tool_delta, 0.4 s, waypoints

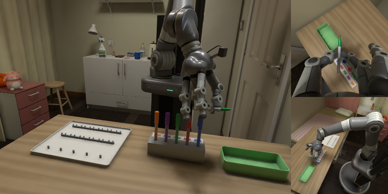R 213 211 557, 35 86 -38, -78 4 -63, 6, tips 0 -17 175, 30 96 176, 0 13 177, -30 95 176. Camera 406, 1 32 95, 100 -2 0

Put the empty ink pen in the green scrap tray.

R563440564514510476494t500509496i500500500m500485494r500500500
